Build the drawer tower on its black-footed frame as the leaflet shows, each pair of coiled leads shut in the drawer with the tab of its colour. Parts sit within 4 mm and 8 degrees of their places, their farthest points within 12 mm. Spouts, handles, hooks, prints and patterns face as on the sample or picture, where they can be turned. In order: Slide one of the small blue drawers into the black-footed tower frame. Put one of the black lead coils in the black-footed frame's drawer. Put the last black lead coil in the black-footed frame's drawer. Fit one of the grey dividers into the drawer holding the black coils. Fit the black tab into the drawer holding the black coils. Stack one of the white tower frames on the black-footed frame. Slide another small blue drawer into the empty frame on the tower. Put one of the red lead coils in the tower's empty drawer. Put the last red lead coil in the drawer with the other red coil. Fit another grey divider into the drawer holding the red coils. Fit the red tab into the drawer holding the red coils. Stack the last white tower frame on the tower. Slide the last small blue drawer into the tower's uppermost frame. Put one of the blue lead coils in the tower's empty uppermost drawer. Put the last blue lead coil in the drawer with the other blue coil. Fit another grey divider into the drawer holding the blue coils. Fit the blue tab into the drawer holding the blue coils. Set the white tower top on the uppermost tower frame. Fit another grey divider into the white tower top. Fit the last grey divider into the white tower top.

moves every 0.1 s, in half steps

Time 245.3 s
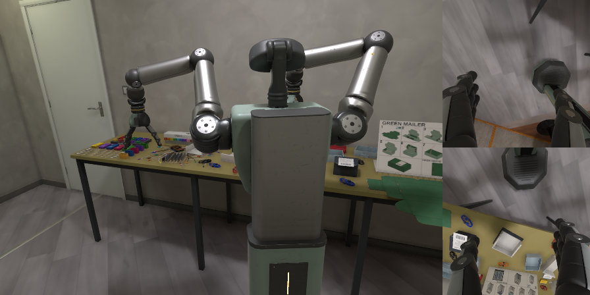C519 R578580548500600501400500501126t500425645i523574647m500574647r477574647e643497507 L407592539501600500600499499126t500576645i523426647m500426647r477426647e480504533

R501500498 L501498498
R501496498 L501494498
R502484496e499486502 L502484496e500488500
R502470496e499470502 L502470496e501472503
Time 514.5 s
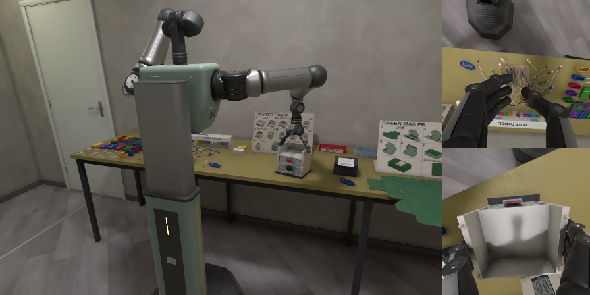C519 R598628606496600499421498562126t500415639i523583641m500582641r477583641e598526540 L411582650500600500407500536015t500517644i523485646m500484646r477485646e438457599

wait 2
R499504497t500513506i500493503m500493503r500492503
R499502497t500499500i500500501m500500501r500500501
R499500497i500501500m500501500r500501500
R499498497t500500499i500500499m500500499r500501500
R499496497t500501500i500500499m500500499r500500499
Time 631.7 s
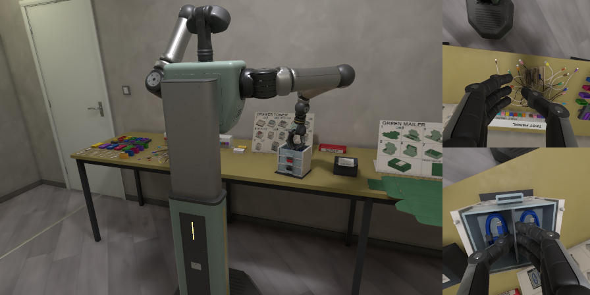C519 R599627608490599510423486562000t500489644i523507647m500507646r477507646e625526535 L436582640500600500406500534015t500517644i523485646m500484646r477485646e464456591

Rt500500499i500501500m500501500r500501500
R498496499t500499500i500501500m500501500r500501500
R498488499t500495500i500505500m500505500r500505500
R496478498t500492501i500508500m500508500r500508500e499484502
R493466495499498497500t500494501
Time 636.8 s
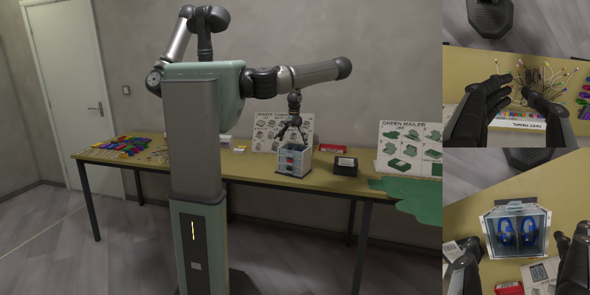C519 R595615603501600501421501561126t500425645i523600631m500574647r477599631e623519540 L436582640500600500406500534015t500517644i523485646m500484646r477485646e464456591

Ri500503497 B500510508
B499520516
R489496500501500498500 B498531525
R487494501i500503497 B497541534
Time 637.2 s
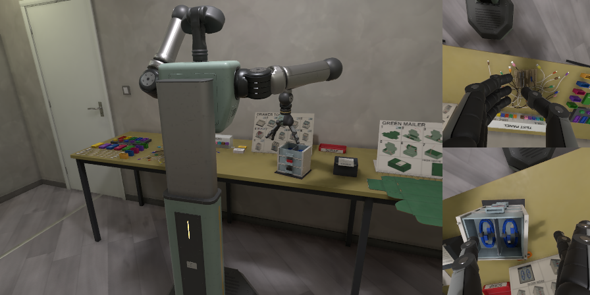C519 R581615612501600501418500557126t500424645i523600632m500574647r477603629e614519549 L421582640499600500404499529015t500517644i523485646m500484646r477485646e453456593

B496550541
B495555546
B495560550
B494564554
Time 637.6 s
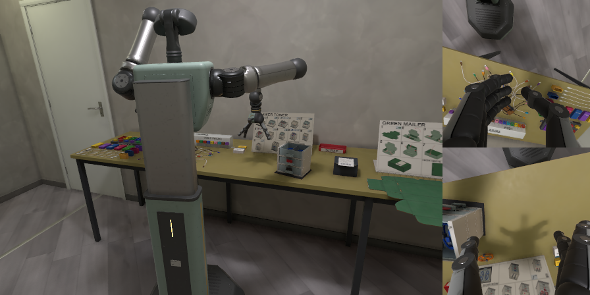C519 R542615632501600501410500544126t500424645i523600632m500574647r477603629e586519572 L379582637500600500401500515015t500517644i523485646m500484646r477485646e420456595

B494567556
B494567556
B494566554
B494563552
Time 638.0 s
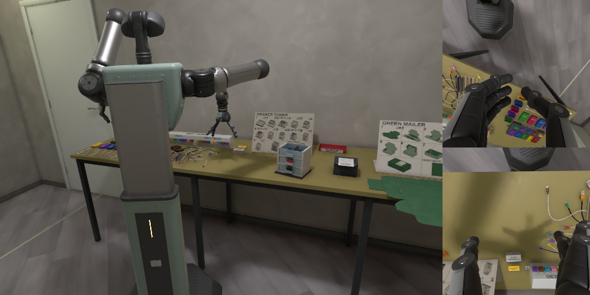C519 R494615648501600501404501529126t500424645i523600632m500574647r477603629e548519596 L332582626500600500400500498015t500517644i523485646m500484646r477485646e381455590

B494558549
B495552544
B497544537
B498535530
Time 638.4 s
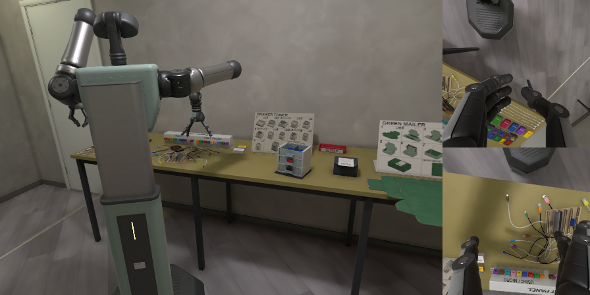C519 R456614654501600502401501517126t500424645i523600632m500574647r477603629e515519610 L299582612500600500401500486015t500517644i523485646m500484646r477485646e350455582

B498526522
B499515512
hold
hold
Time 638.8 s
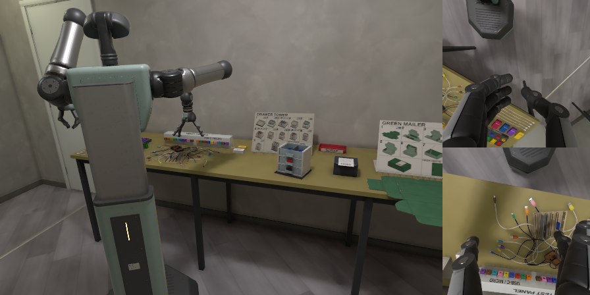C519 R447615655501600502401501514126t500424645i523600632m500574647r477603629e503519614 L291582608500600500401500483015t500517644i523485646m500484646r477485646e340455579

hold
hold
hold
hold
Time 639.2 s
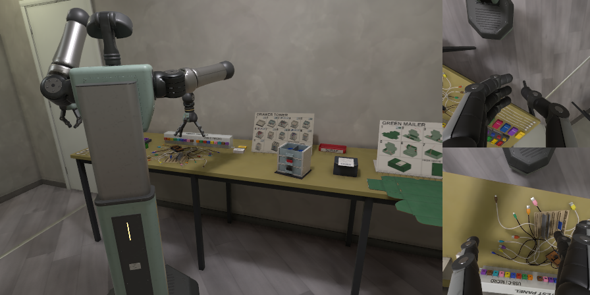C519 R448615655501600502401500514126t500424645i523600632m500574647r477603629e504519614 L292582608499600500401500483015t500517644i523485646m500484646r477485646e340456579

hold
hold
hold
R494504500502506501500t500503500i500503498m500498500
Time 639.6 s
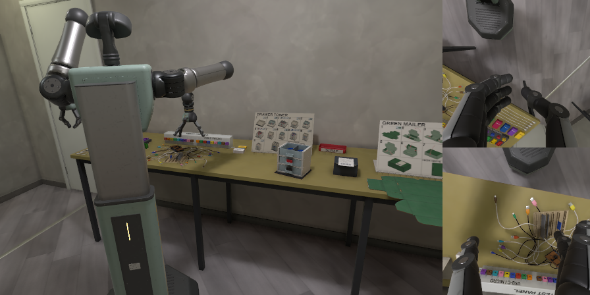C519 R448615655501600502401500514126t500424645i523600631m500574647r477603629e503519614 L292582608500600500401500483015t500517644i523485646m500484646r477485646e340456579

R485508505503512499500t500506500m500494500
R475514509505520498500t500509500m500491500
R465520512508528497500t500510499m500490499
R462524514508534497500t500510499m500490499
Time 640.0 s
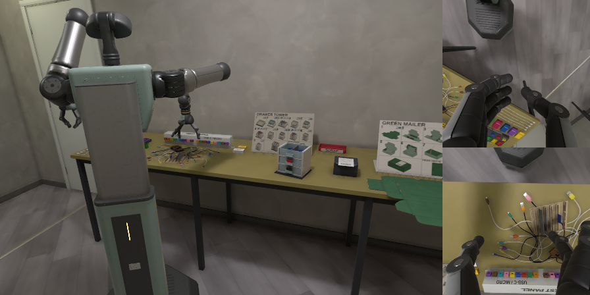C519 R442619657503600506405501531110t500435645i523602629m500562647r477603629e499521618 L292582608500600500401500483015t500517644i523485646m500484646r477485646e340456579

R463526515510534497500t500508499m500490499
R463526515510534497500t500507500m500490500
R462526514510534496500t500506500m500490500
R462526514509534495500t500507500m500489500
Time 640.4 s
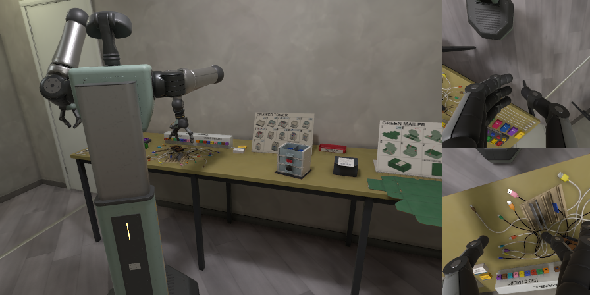C519 R434625662508599511416501555090t500443645i523602629m500550647r477603629e490524625 L292582608499600500401500483015t500517644i523485646m500484646r477485646e340456579

R462524514509534495500t500508500m500489500e439514533
R462524514507534494500t500508500m500488500e437514532
R461524516507534494500t500509500m500488500e433516531
R461526516507534494500t500509500m500488500e428512529
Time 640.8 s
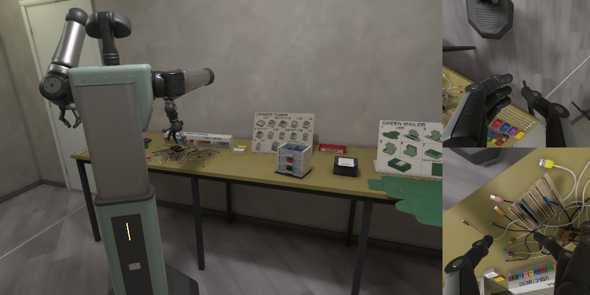C519 R426631666515598513434501575068t500451645i523602629m500536647r477603629e477527631 L291582608500600500401500483015t500517644i523485646m500484646r477485646e340455579

R463528515508534492500t500509500m500495500e420508527
R463524517508534492500t500509500m500495500e419512523
R463526517507534494500t500509500m500496500e423526518
R462526514505534493500t500509500m500497500e421530513
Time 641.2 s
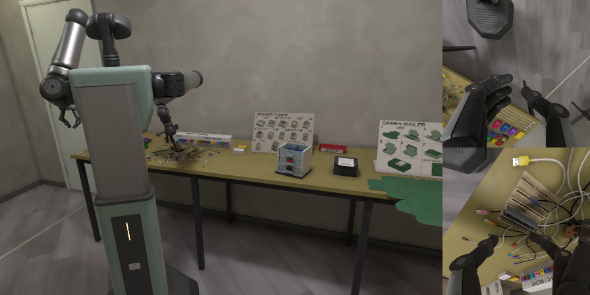C519 R418637670523597512455500589052t500461645i523602629m500530647r477603629e461530636 L291582608500600500401500483015t500517644i523485646m500484646r477485646e340456578

R463526515506534492500m500499500e414530510
R463526517504534491500t500507499i500498502m500488498r500498502e410526504
R463528517504534491500t500501500i500501500m500499500r500500501e405528500
R462524519504534491500t500503500e402530492
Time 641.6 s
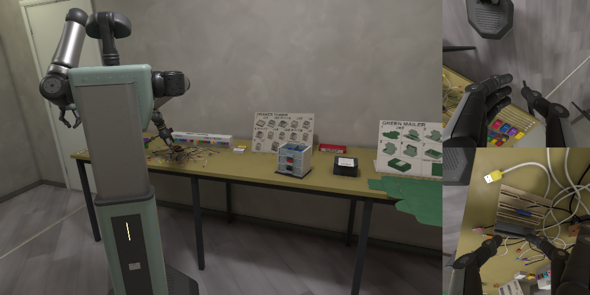C519 R410643674533594507480500598041t500466645i523603629m500525646r477603629e442536638 L291582608500600500401500483015t500517644i523485646m500484646r477485646e340456579

R463526517504534491500t500503500e398542484
R465524516503532493500e397548477
R471524514501530492500r500502498
R478518512502524494500m500501500r500502498
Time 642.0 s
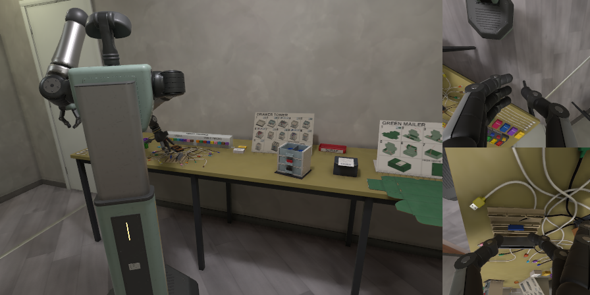C519 R403649677539592498504500600042t500469645i523602630m500528647r477601631e420546632 L291582608500600500401500483015t500517644i523485646m500484646r477485646e340455579

R484510508503516497500
R492500503
hold
Rr500503497
